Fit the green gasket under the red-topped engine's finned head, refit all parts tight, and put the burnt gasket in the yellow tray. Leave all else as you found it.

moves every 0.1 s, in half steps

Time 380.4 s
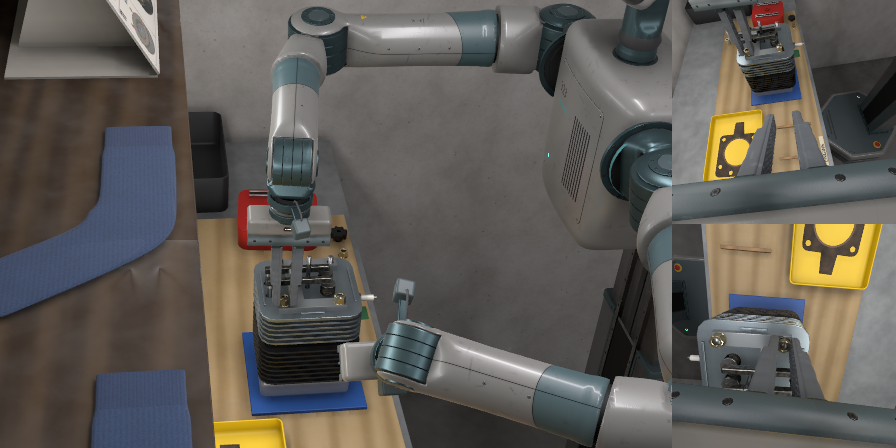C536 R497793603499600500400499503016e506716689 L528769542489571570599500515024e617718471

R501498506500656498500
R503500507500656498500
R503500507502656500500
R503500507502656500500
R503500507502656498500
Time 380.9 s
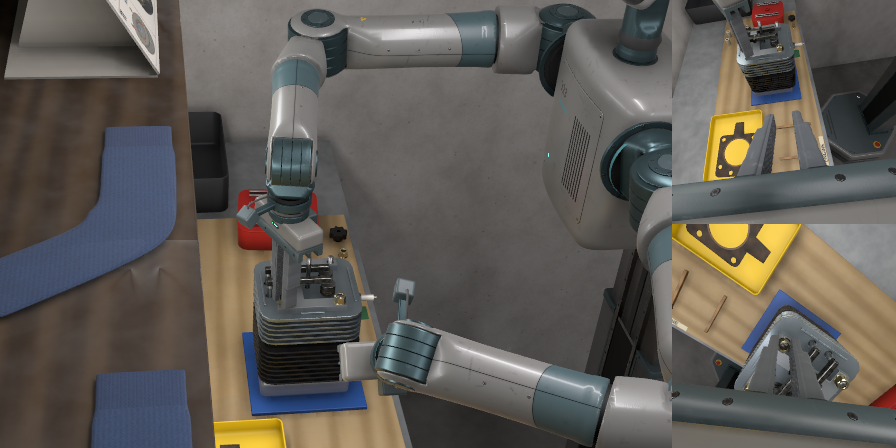C536 R497793604499600500452500587016e506717689 L528769542489571570599500515024e617718471

R503500505502656498500
R503500505502656498500
R503500505502656500500
R503500505502656500500
R503500505500656500500
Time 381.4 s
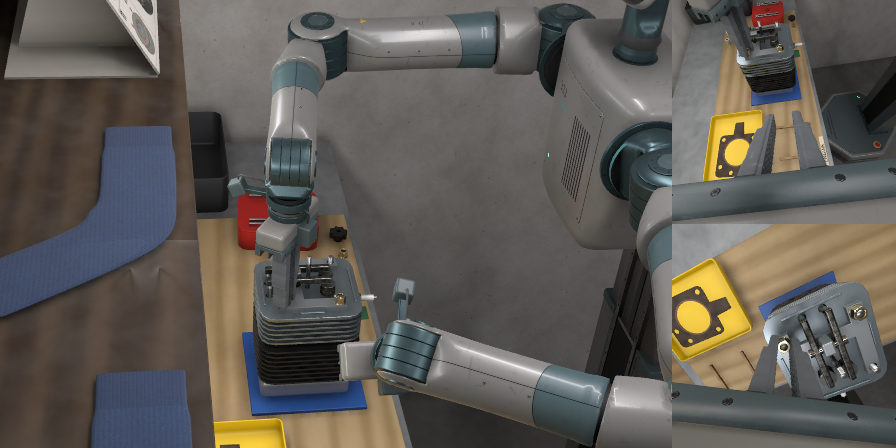C536 R497793604500600500551500586016e506719689 L528769542489571570599500515024e617718471

R503500505500656498500e500502498
R503498505500628498500
R503498505500582498500
hold
hold
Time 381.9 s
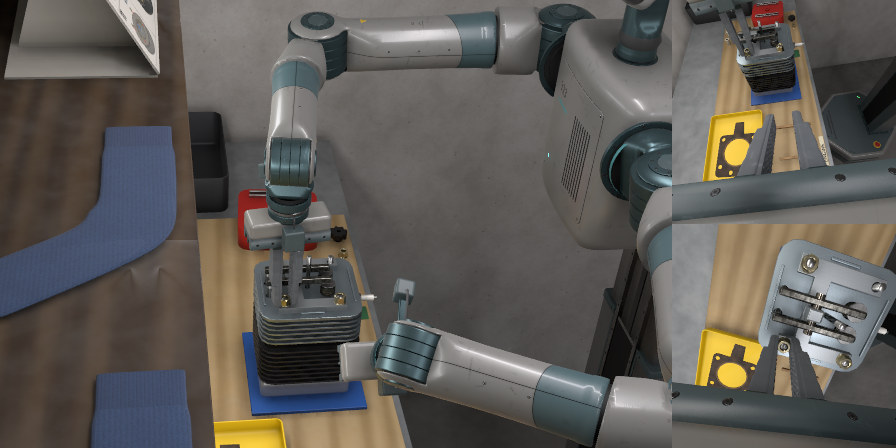C536 R497793604500600500596500528016e506719689 L528769542489571570599500515024e617718471

R504498503500506500500
hold
hold
hold
R504498503500492500510
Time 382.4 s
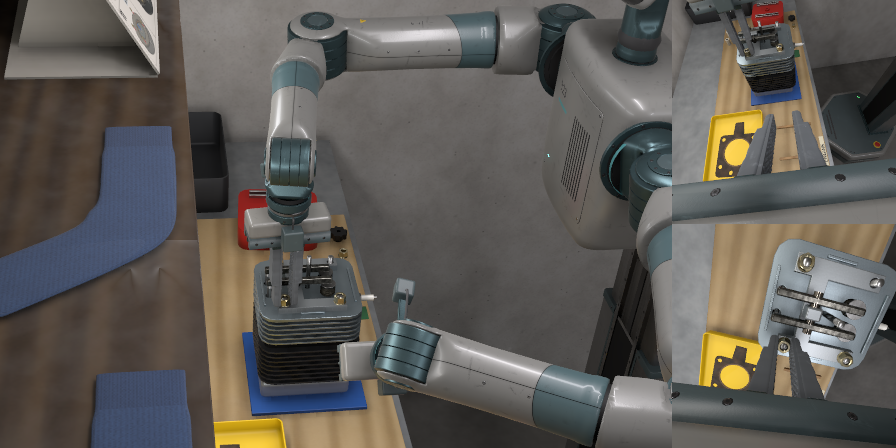C536 R497793604500600500597500525016e506719689 L528769542489571570599500515024e617718471

R504498503500454500509
R504498503500408500500
R502498502500372500500
R500498502500354500500
R500498502500348500500
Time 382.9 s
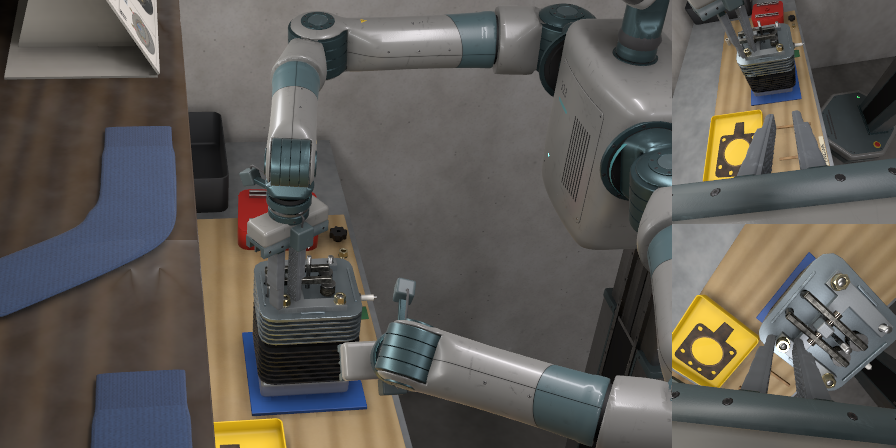C536 R497793604500600500569499572025e506718688 L528769542489571570599500515024e617718471

R501498504500344500500
R501498504500344500500
R504498503498344500500
R502498502498344500500
R502498502498344500500
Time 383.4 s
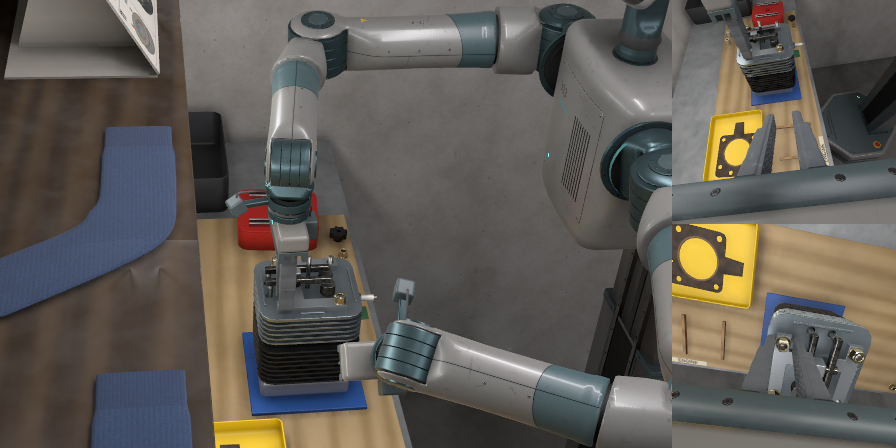C536 R497793604500600501473499596025e506718688 L528769542489571570599500515024e617718471

R502498502498344500500
R502498502498344500500
R502498502498344500500
R502498502500344502500
R502498502500344502500
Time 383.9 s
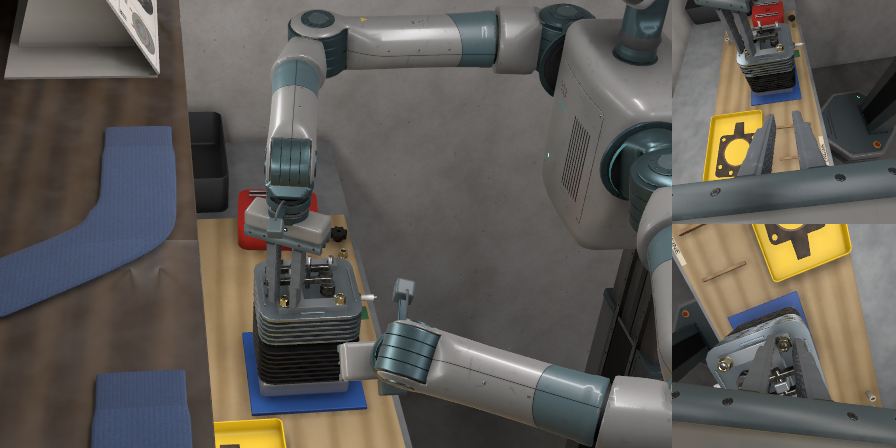C536 R497793604500600500406500535025e506718689 L528769542489571570599500515024e617718471

R504498503500344502500
R504498503500344500500
R504498503500344500500e500496498
R502498502500346500500
R502498502500346500500
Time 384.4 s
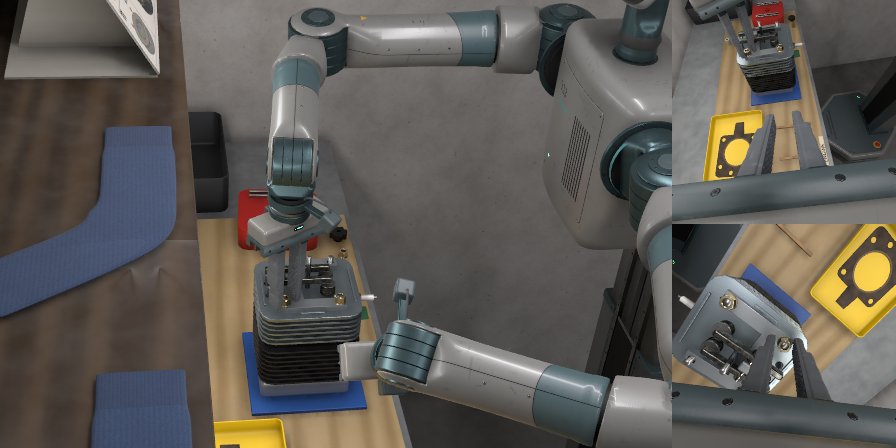C536 R497793604499600500429499429025e506717689 L528769542489571570599500515024e617718471

R502498502500344500500
R502498502500344500500
R502498502500344500500
R504498503500344500500
R504498503500348500500
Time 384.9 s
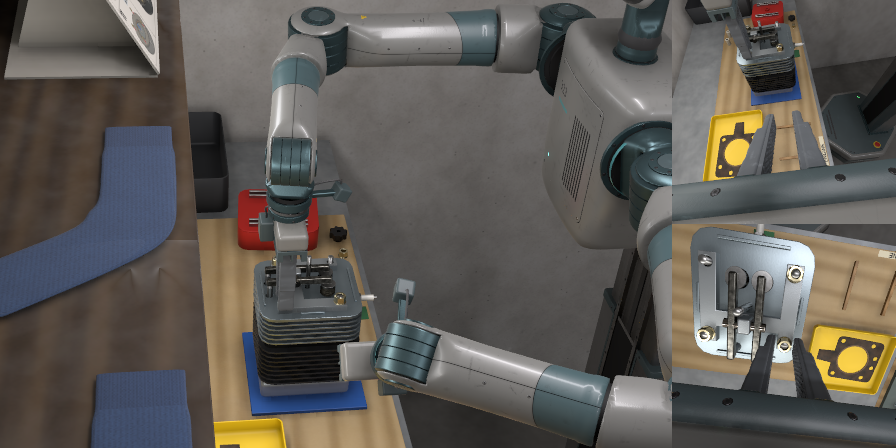C536 R497793604500600500525500403025e506716689 L528769542489571570599500515024e617718471

R504498503500382500500
R501498504500430500475
R501498504500504500500
R502498502500570500500
R502498502500620500500
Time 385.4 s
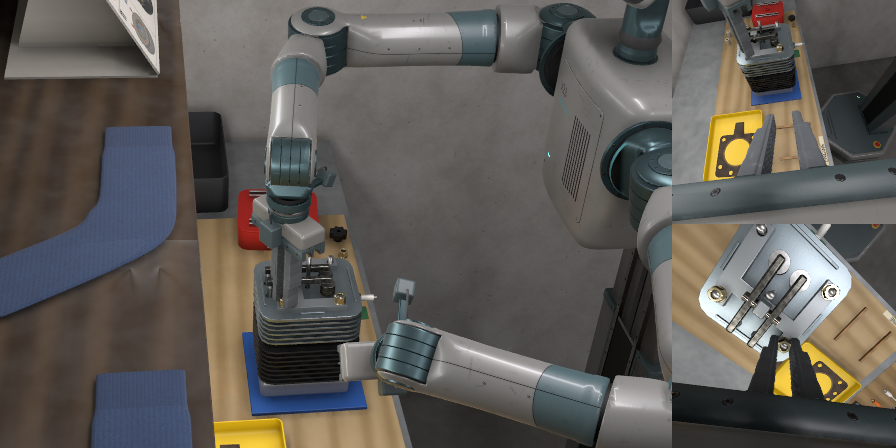C536 R497793604500600500559500419016e506716689 L528769542489571570599500515024e617718471

R502498502500644500500e500496498
R501498504500652500500
R501498504500656500500
R501498504500656500500
R501498504500656500500
